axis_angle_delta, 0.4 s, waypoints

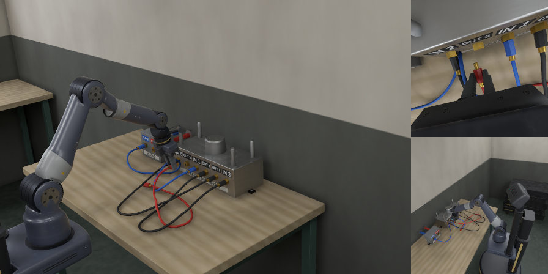R 630 -22 70, 25 -3 -97, -11 -99 0, 17. Base. Camera -657 -1455 938, 67 64 -36, 67 -74 -6

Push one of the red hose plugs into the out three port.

position: 1.2 -1.3 -0.1; rotation: 0.02 -0.90 -0.43 1.2; gripper: 0.0
base: 0.0 0.0 0.0
